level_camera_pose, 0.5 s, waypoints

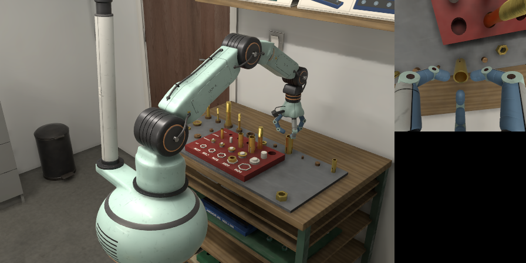R 355 766 1519, 0 100 0, -2 0 100, 41, tips 0 -29 132, 25 14 132, -25 15 133. Base. Camera 1681, -1 44 90, 100 3 0
R589691630500600500498500600041t500500500i500500500m500500500 B500500500

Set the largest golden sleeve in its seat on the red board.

R588697630500600500498500600041
